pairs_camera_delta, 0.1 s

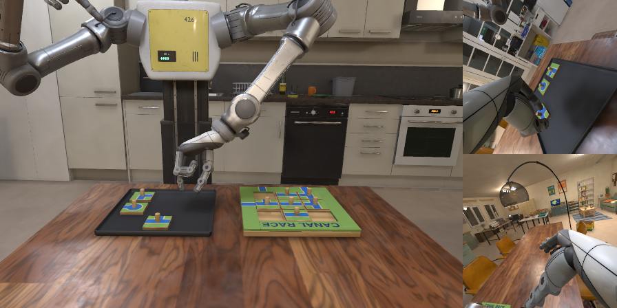R -320 -324 665, 75 66 -2, -13 12 -98, 104, tips 9 -10 133, 25 112 135, 7 113 135, -11 113 131. L -103 81 763, -16 98 -12, 97 13 -19, 10, tips 16 -32 134, 17 -69 136, 7 -47 80, -11 -43 71. Camera 351, 1 -97 -25

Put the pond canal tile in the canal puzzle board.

R: position x=+0 y=+0 z=+0 rotation rx=+0.0 ry=+0.0 rz=-0.1 | L: position x=-49 y=-3 z=+8 rotation rx=-0.1 ry=+9.9 rz=+2.1 grip=+1 thumb thumb_x=+0 thumb_y=+0 thumb_z=+0 index index_x=+0 index_y=+0 index_z=+0 middle middle_x=+0 middle_y=+0 middle_z=+0 ring ring_x=+0 ring_y=+0 ring_z=+0
